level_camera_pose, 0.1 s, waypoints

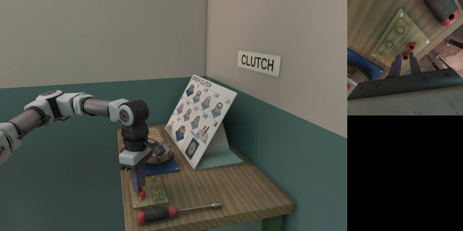R -112 431 667, 0 100 0, -37 0 -93, 22. Base. Camera 464, -1 31 95, 100 2 0
R472608417500600500463500407022 B500500500

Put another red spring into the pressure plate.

R472609417500600500464500407018
